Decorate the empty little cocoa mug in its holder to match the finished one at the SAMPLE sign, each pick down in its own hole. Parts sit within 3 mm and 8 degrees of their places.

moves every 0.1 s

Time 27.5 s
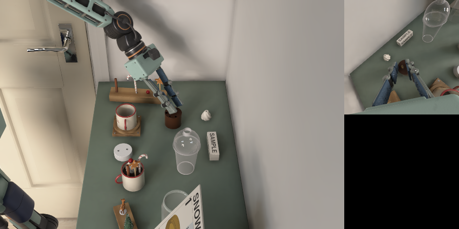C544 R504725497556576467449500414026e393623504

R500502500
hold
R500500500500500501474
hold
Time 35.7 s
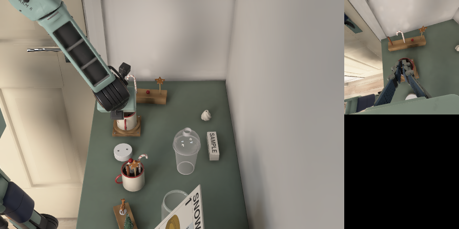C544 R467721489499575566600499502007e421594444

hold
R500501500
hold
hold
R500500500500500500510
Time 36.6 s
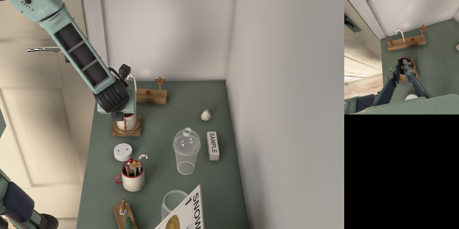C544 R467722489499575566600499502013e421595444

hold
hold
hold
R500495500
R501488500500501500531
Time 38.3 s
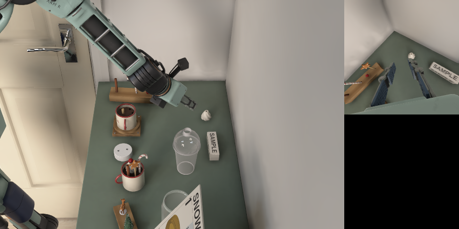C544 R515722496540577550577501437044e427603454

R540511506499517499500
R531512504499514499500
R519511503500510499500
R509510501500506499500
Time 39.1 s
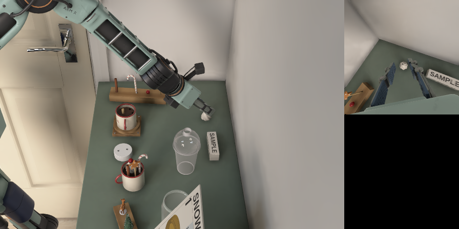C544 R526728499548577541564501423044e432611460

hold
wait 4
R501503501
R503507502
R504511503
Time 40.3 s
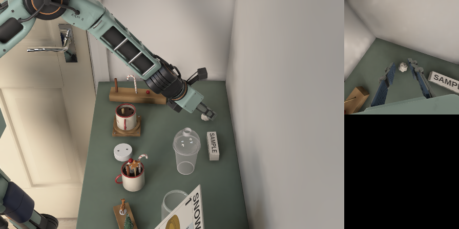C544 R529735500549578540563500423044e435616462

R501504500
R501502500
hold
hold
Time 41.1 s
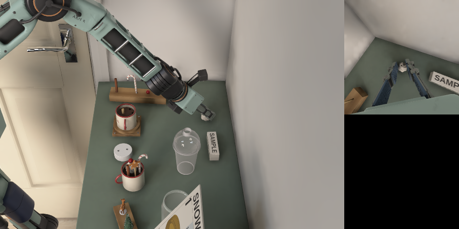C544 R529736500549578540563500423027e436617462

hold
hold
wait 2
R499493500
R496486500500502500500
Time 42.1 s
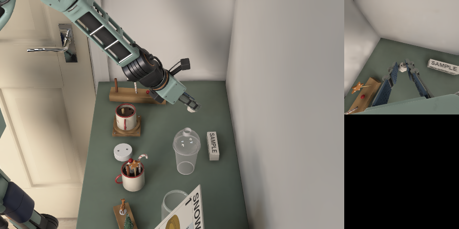C544 R515724498553577536556500417027e424605463

R448487492499507501500e458472514
R448487493499507501500
R447487492499507501500
R448487492500507501500
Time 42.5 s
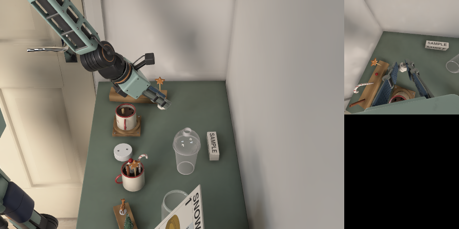C544 R492718494556577530547500412027e405594468

R448487492500507501500
R449488492499507500500
R451490493499506500500
R457493494500506500500
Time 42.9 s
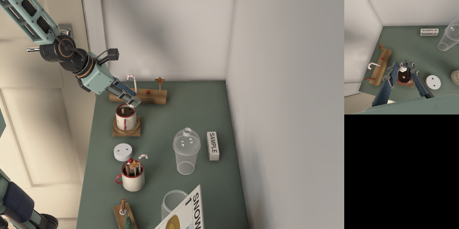C544 R471713491558577525539500408027e385586468

R473502496500505501500
R489509499e490506514
R498508500499501500500e497507513
R499503500e499502505
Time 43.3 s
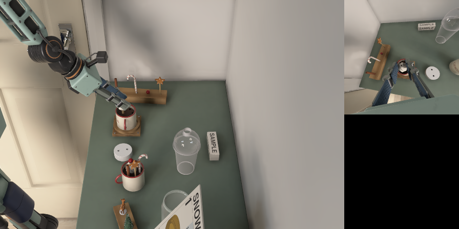C544 R466715490559578522535500406027e378587471

hold
hold
hold
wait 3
R500502500
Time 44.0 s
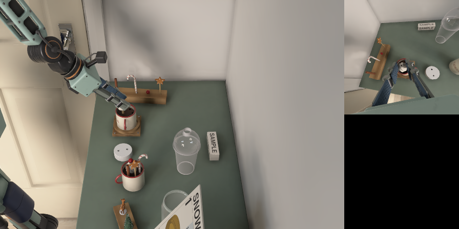C544 R466716490559578522535500406027e378587472

R500504499
R500505499
R500504499
R500503500
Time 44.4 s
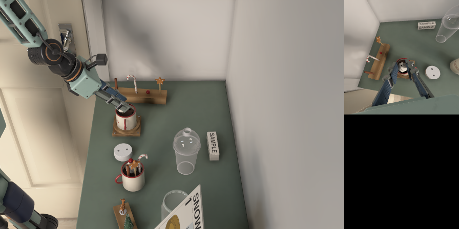C544 R466717490559578522535500406027e379588473

R500502500
hold
hold
R499503501
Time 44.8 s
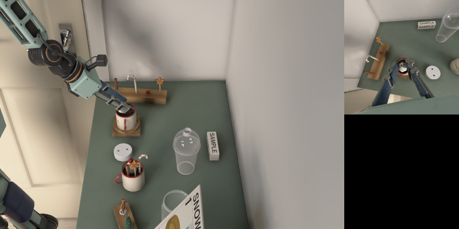C544 R466718490559578522535500406027e379588474

R499505501
R500504500
R500503500
hold
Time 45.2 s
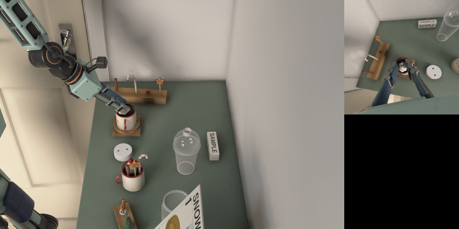C544 R465720490559578522535500406027e380590476

hold
hold
R500500500500500500510
R500500500500500500506
hold
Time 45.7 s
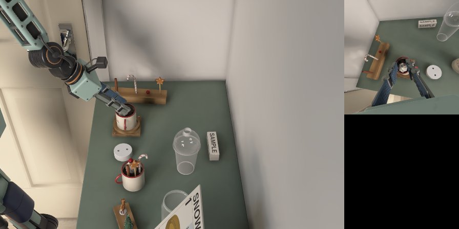C544 R465720490559578522535500406032e380590476

hold
hold
hold
R500494500500500500494
R502489502500500501500
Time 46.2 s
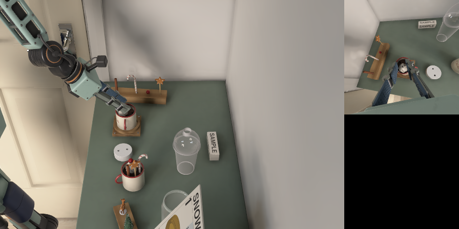C544 R466718490559578522535500406027e379589475

R509490513499501504500
R518494525498502507500
R525497535497503509500
R527500539497503509500
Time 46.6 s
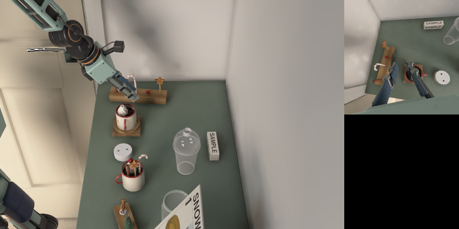C544 R474716502551584517532500405027e386587469

R525503543498503508500
R521506544498503509500
R514513537498503509500
R509519529499502508500
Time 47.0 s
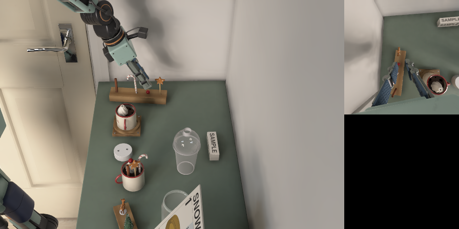C544 R481720519540591511527500404027e402594472

R504519517500501505500
R502514506500500502500
R501508500500500501500
hold
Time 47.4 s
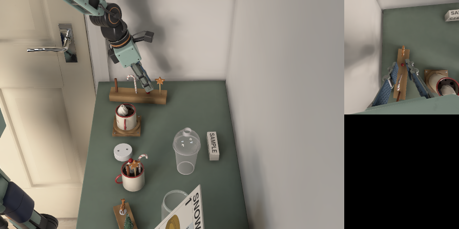C544 R482725522536593510526500404027e408599475

R500500500
hold
hold
hold
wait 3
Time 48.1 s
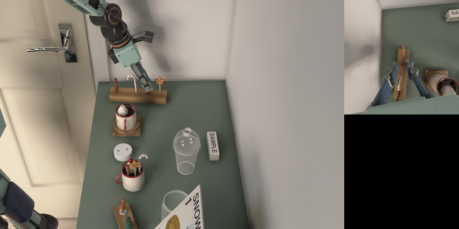C544 R482725522536593511527501404027e408599475

R501505501
R503510501
R504513501
R504512501
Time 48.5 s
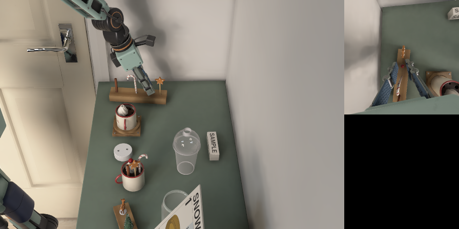C544 R483729522536593510527501404027e409602476

R503508501
R501505500
hold
R500500500
hold
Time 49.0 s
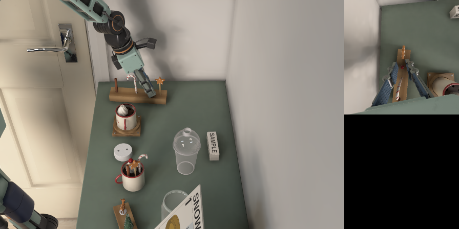C544 R484731523536593511527501404027e411603477

R500500500501500500473
R500500500
hold
hold
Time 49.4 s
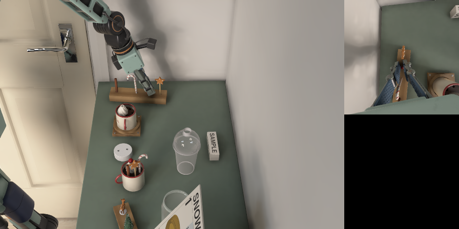C544 R484731523536593511527501404012e411603477

hold
hold
hold
hold
R500495500
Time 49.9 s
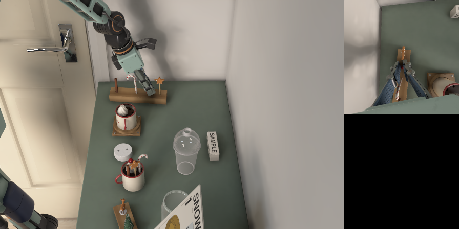C544 R484731523536593511527501404011e411603477

R499488500
R495479497500498500500
R491472493499496500500
R489467484500494500500
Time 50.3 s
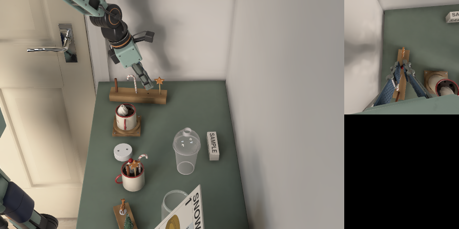C544 R482723521536592512529501404011e407597472

R488466474500493500500
R487471465500493501500
R485477460499493501500
R481483459499493501500
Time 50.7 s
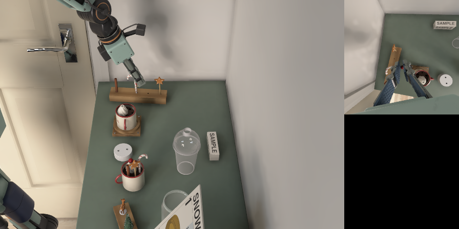C544 R477710507535592516539501408011e401586456

R478487460500493501500
R479497465500493501500
R483507472499493501500
R490513484499495501500
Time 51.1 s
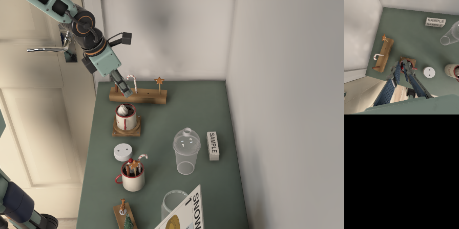C544 R468708492533592520549501413011e395580443

R496513495
R499508500500499501500
R500503500
hold
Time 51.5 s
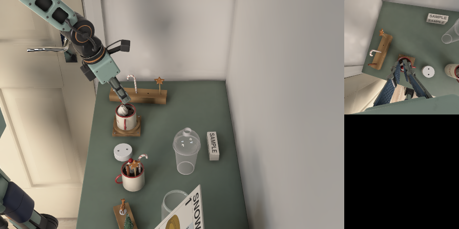C544 R467712491532593520551501414011e397581443

hold
hold
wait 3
R500502500
R500504499
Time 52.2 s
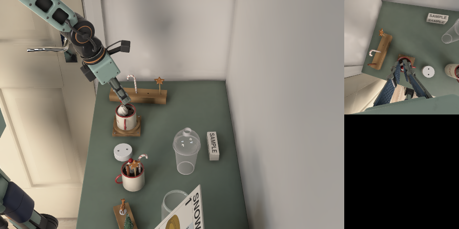C544 R467712490532593520551501414011e397581443

R500504499
R500503500
R499503500
R500503500
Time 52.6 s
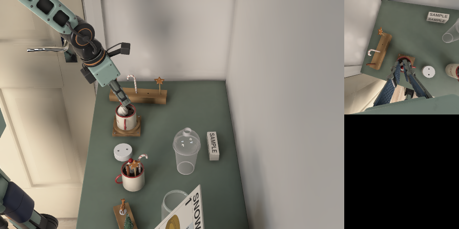C544 R467714490532593520551501414011e398582443

hold
hold
hold
hold
R499501501499500499500
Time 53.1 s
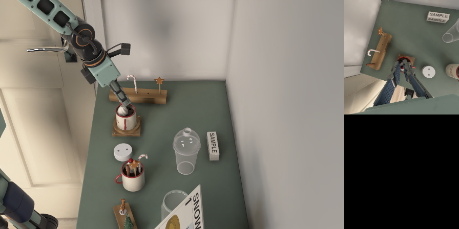C544 R467714490532593520551501414011e399582444

R499501501498500499500
R500502501498500499500
R500502501498501499500
R500502500
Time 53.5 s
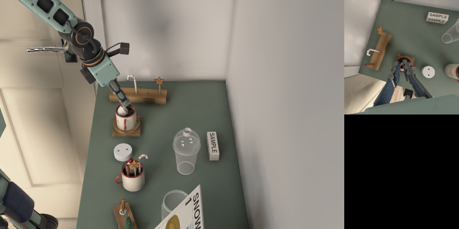C544 R467715491533593518551498414011e398582447

R500502500
hold
R500501500
hold
hold
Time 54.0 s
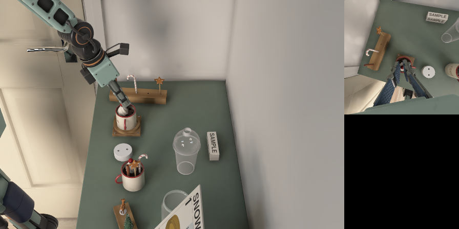C544 R467715491534593517550498414011e398582448

R500500500500500500510
R500500500500500500508
hold
hold
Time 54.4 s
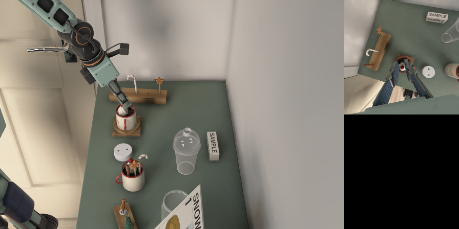C544 R467715491534593517550498414020e398582448

hold
hold
R500494500500499500506
R499488501500498499500
R499487504501493498500
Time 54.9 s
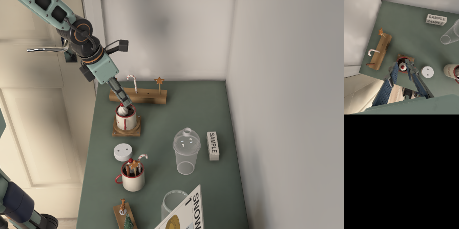C544 R467713491534592518551497414026e396581446

R497490509503488497500
R497494514504484496500
R495497520504482496500
R493500522504482497500
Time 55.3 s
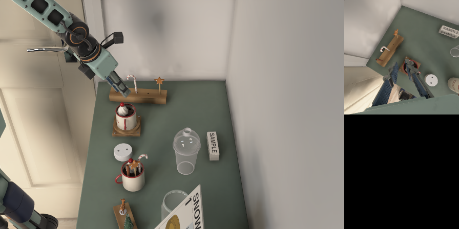C544 R465710498533589531571498430026e397581439

R493501523505481497500
R493501523505481497500
R493501523505482498500
R493501524506482498500
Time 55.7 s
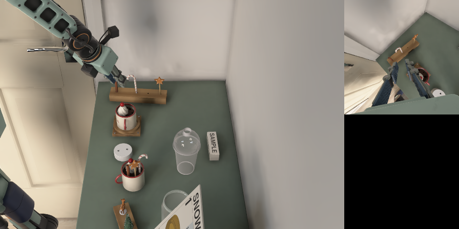C544 R461710508526585545588498452026e407584431

R494501523506481498500
R494501522506481499500
R494501521506482499500
R495503518506483499500
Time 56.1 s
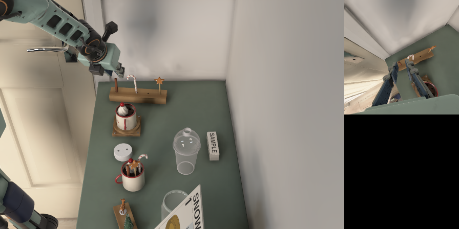C544 R459710517514581558598499478026e420593420

R495506514506485500500
R498508508504490500500
R498508504503494500500
R499505502
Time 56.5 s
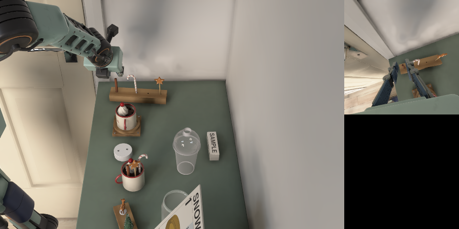C544 R458714520505577563600500492026e430603413

hold
hold
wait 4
R500503501
R500507502
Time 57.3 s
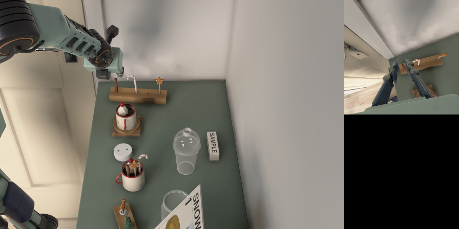C544 R458714520505577563600500492026e431604413

R500512504499500500500
R501515505
R501512505
R501509503
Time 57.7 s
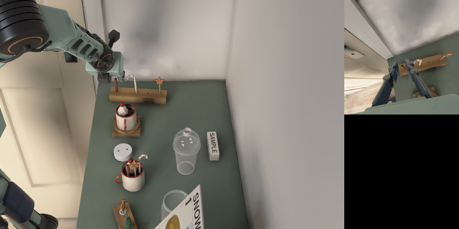C544 R458719523505578563600500492026e434606417

R500506501
R500504501
hold
hold
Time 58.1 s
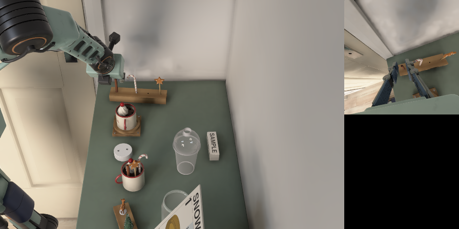C544 R458721523505578563600500492026e435607418

R500499500500500500474
hold
R500500500
hold
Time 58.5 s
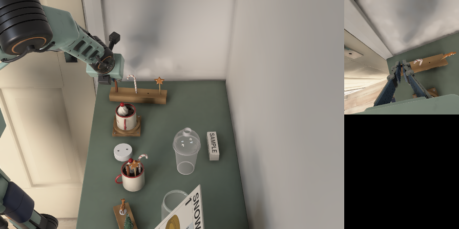C544 R458721523505578563600500492007e435607418

hold
hold
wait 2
R500494500
R500488500
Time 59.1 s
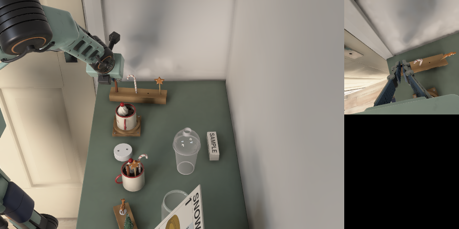C544 R458720523505578563600500492007e435606417

R500483500
R500480500500501500500
R501481499500506500500
R502485498500512500500
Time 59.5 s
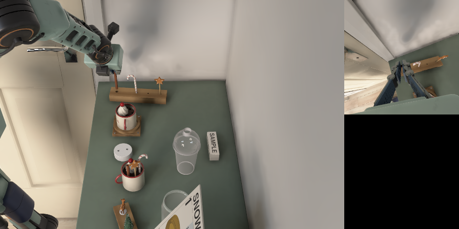C544 R458712523508578562599500488007e429600417

R504487496500515500500
R506488493500517500500
R508490489500518500500
R509492487499518500500
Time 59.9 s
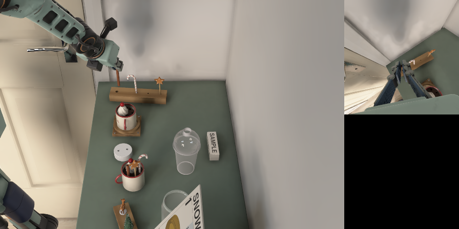C544 R461707520523578559593500464007e417590424

R511494485499518500500
R511495484500518500500
R510496482500518500500
R509496481499518500500
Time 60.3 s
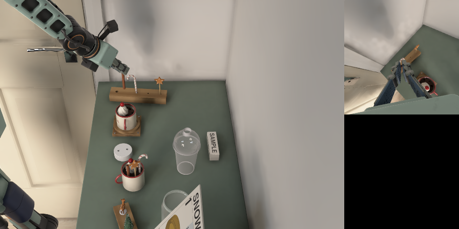C544 R465705513537578551580501440007e405583432

R508495481499519500500
R507495481499519499500
R506496481499518499500
R504496480500518500500
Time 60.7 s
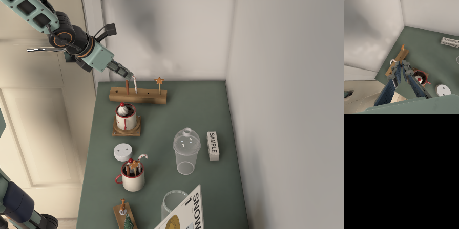C544 R468703505550578538560500420007e393580443

R504496479500518500500e477497515
R503496478499519499500e480498514
R502498478499519500500e482499513
R500498479499519500500e485500511
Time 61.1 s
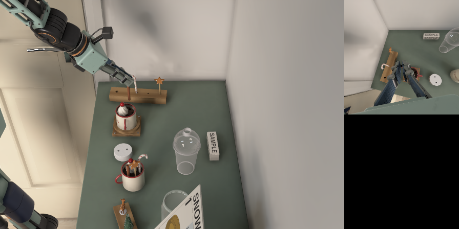C544 R470701496558578523536501407007e383578448

R501499480500518500500e490500507
R500500480500518500500
R500503483499517500500
R500505488499515500500
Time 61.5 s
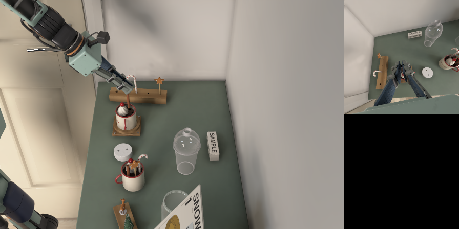C544 R470701488563578507511500401007e381579450

R500508495500510500500
R500508498500505500500
R500505500
hold
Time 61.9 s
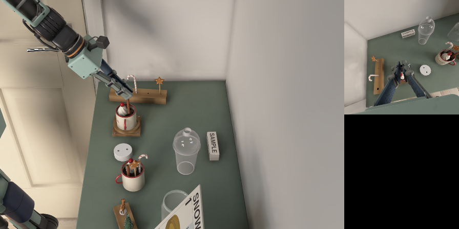C544 R470704486563578501501500400007e382580454

hold
hold
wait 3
R499504500
R499507499
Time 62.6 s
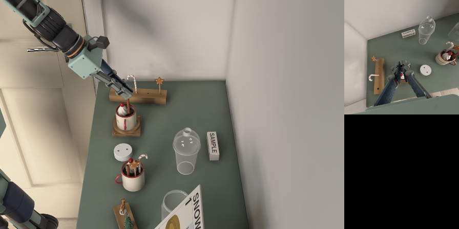C544 R470704486563578501501500400007e382580455

R500508499
R500507500
R500506500
R500504500
